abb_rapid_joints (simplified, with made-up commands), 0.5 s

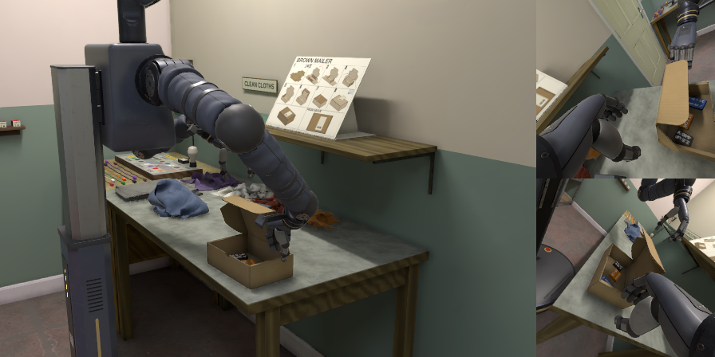R joints 1 80 -47 105 134 -37 -115, 318 -315 122, 15 18 -97, 5 98 19, 33, tips 15 23 124, 21 71 125, 4 71 125, -12 72 122, -27 73 109. L joints 22 33 -55 138 19 -74 27, 365 12 258, 13 -12 -98, -70 69 -18, 66, tips 15 -7 125, 21 -87 126, 4 -88 125, -13 -86 122, -27 -84 111. Torso joints 829. Base. Camera -382 -1458 651, 49 84 -24, 86 -50 0
T_ROB_R: MoveAbsJ [1.0,80.5,-46.9,104.8,134.4,-36.8,-115.1], v10, fine, tool0;
T_ROB_R: g_MoveTo 33.2;
T_ROB_R: Set_thumb [14.7,22.8,124.0];
T_ROB_R: Set_index [20.9,71.1,125.3];
T_ROB_R: Set_middle [4.3,70.8,125.3];
T_ROB_R: Set_ring [-12.4,71.8,122.0];
T_ROB_R: Set_little [-27.2,73.5,109.4];
T_ROB_L: MoveAbsJ [21.7,32.8,-54.5,137.5,19.4,-74.3,27.3], v10, fine, tool0;
T_ROB_L: g_MoveTo 65.8;
T_ROB_L: Set_thumb [15.2,-6.9,124.9];
T_ROB_L: Set_index [20.6,-87.4,125.7];
T_ROB_L: Set_middle [4.0,-88.0,125.5];
T_ROB_L: Set_ring [-12.7,-86.2,121.6];
T_ROB_L: Set_little [-26.9,-84.1,110.6];
Set_torso [829.0];
Set_base [0.0,0.0,0.0];

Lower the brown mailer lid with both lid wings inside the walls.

T_ROB_R: MoveAbsJ [-1.1,82.3,-50.5,114.0,124.9,-26.1,-109.0], v100, fine, tool0;
T_ROB_R: g_MoveTo 33.4;
T_ROB_R: Set_thumb [14.5,22.5,124.0];
T_ROB_R: Set_index [20.9,71.4,125.4];
T_ROB_R: Set_middle [4.3,71.0,125.4];
T_ROB_R: Set_little [-27.3,73.3,109.4];
T_ROB_L: MoveAbsJ [8.6,57.8,-43.1,133.3,28.2,-32.0,19.9], v200, fine, tool0;
T_ROB_L: g_MoveTo 59.3;
T_ROB_L: Set_thumb [15.2,-10.7,124.3];
T_ROB_L: Set_index [20.6,-82.5,125.4];
T_ROB_L: Set_middle [3.9,-83.3,125.5];
T_ROB_L: Set_ring [-12.7,-83.2,121.3];
T_ROB_L: Set_little [-27.8,-85.3,109.3];
